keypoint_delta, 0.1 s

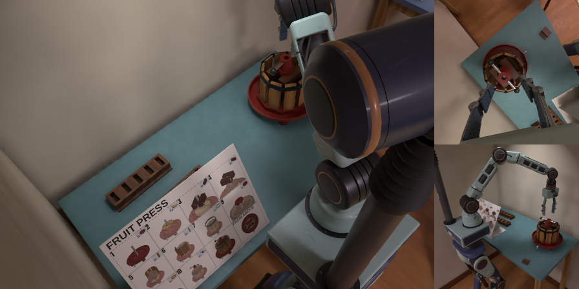R 166 849 964, 0 100 1, 34 1 -94, 70. Base. Camera 1919, -5 82 57, 100 7 0

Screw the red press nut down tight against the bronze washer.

R502464485500500500500500500 B500500500
